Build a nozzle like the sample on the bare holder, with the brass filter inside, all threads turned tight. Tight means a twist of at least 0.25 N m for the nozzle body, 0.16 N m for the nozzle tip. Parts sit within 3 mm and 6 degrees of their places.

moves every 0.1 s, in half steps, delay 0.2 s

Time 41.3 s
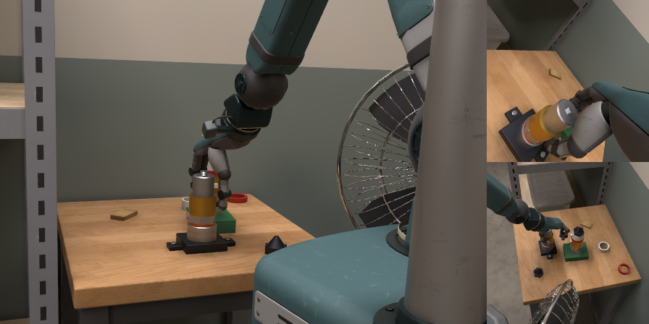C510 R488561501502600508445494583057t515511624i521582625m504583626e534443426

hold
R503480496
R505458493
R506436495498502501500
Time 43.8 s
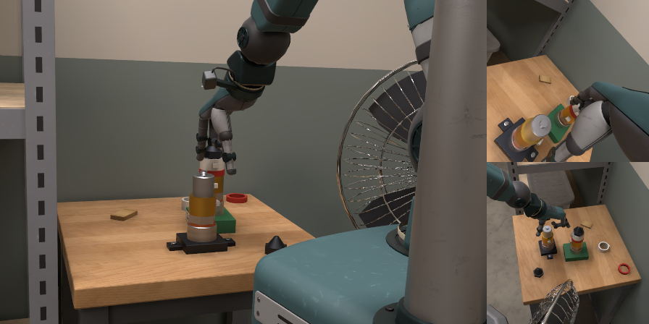C510 R489546500500600500452500588071t515488623i515606624m506543574e539438417

R511438564500508500500t500505500i500496500
R514472592500512500500t500502500i500500499
R517510606500512500500t500506501i500496501
R519542605500512500500t500503500i500498500
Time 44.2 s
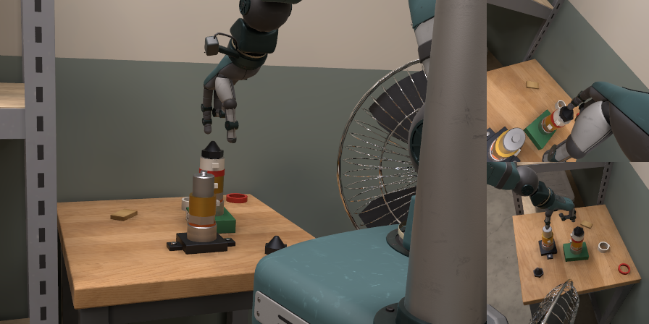C510 R490533510500600501455499590056t515498624i515594625m506543574e541437415

R519560601500510500500t500506501i500494501
R518568596500510500500t500500499i500501499
R518572595502510499500t500504500i500496500
R518574595503508501500t500498499i500503499
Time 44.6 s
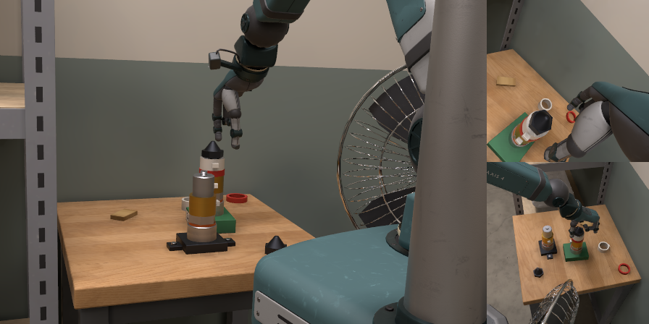C510 R494544533500600499464501593048t515504625i515590626m506543574e535448436

R517576593503508501500i500502500
R517576593503508501500t500497500
R516576591502506499500
R515572589502506499500
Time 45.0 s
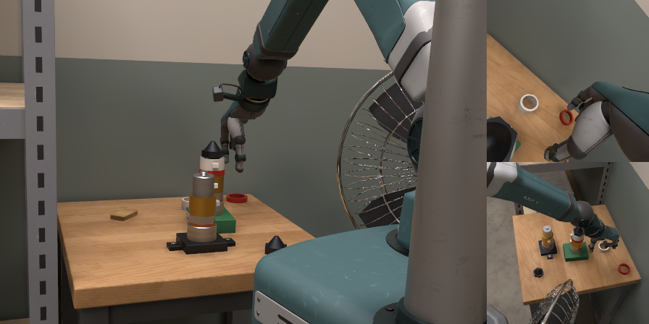C510 R496557550500600499469501595051t515502624i515592625m506543574e533459449

R514568583503506501500
R513554563
R509536543503502501500
R504516521
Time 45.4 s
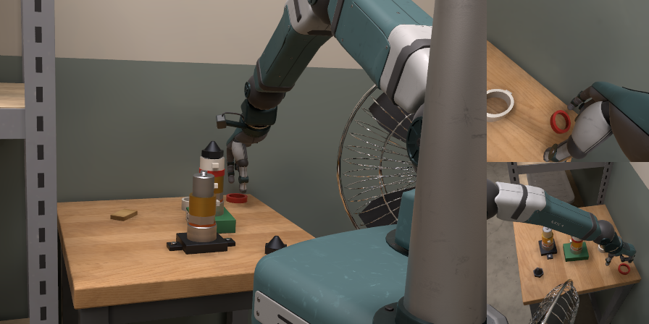C510 R500573569500600499473501596052t515501625i515592625m506543574e532482466

R502506508
R501500502500500500500
hold
hold
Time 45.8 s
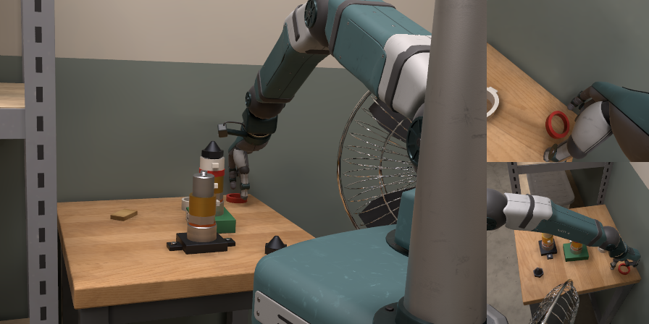C510 R500575572500600500474500596052t515501625i515592625m506543574e532486468

R499514498
R499526498
R499522498
hold
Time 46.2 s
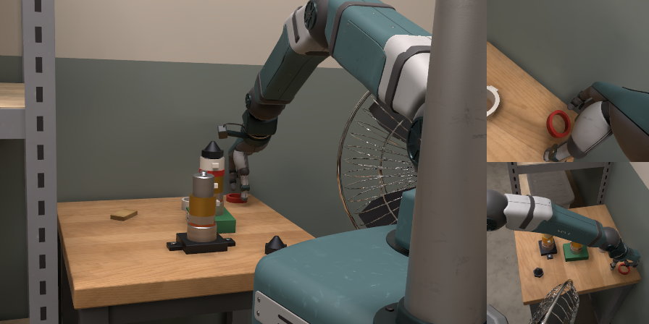C510 R500576572500600500474500596052t515501625i515592625m506543574e532486468

R500500500
hold
Rt500505500i500494500
R500502500t500511500i500488500
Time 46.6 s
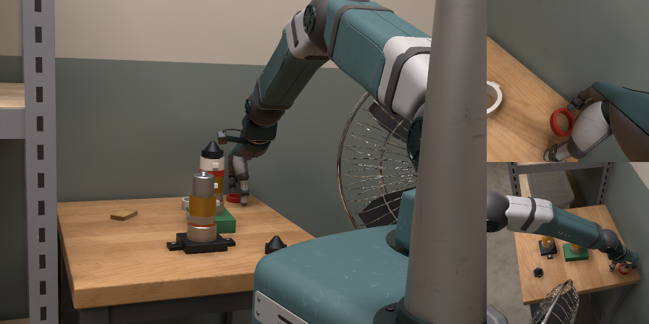C510 R500578572500600500473500596052t515501625i515592625m506543574e532487468

R500502500501502502500t500511500i500489500
Rt500510500i500489500
R500500500500500500500t500510500i500488500
Rt500509500i500495500
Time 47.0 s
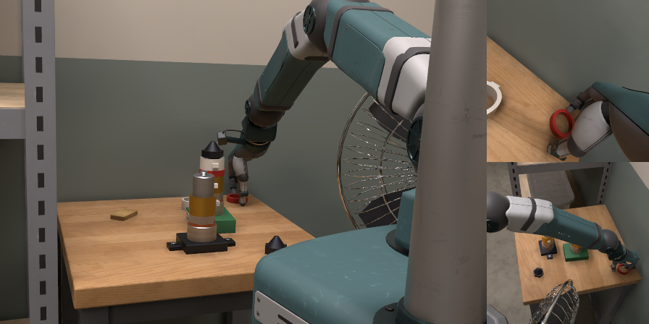C510 R500579572499600500474500597035t515512625i515580626m506543574e532488468

Rt500504500i500498500
Rt500502499i500494499
Rt500507498i501487497m500500497
Rt501513497i502482496
Rt501514498i502485497m500500497
